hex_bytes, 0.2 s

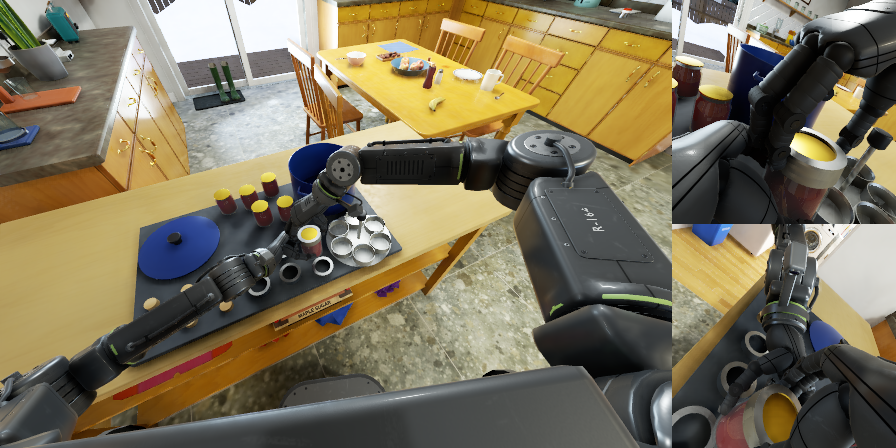R -65 456 325, 2 100 1, -96 2 -27, 49, tips 13 8 104, 19 69 105, 5 70 105, -8 36 47, -19 35 42. L -64 501 322, 88 46 16, 18 -1 -98, 47, tips 12 -11 104, 20 -70 105, 5 -70 105, -8 -34 54, -18 -33 48. Base. Camera 583, 0 79 62, 100 0 0

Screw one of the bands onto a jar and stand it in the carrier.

8097FA8067FD802C30959800800800800800800800800800800800800800800800800800801A417FD6F19B17F68828578067BC8178037B48238008007EF80B7F07EC800800800
